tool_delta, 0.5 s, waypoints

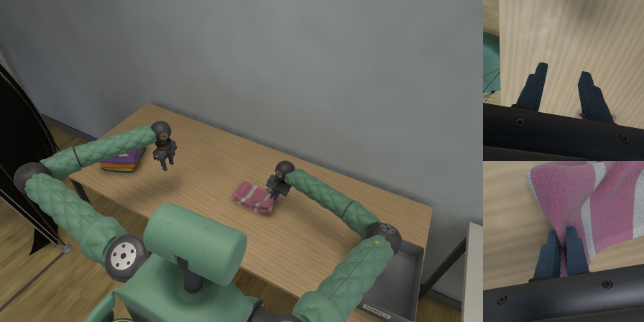R 174 1249 1029, -16 98 8, -86 -17 47, 9. L -337 1091 1087, 0 100 0, 48 0 87, 38. Base. Camera 1332, 1 70 72, 100 -1 0

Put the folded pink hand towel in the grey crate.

R502548349513498504496 L500500500 B500500500
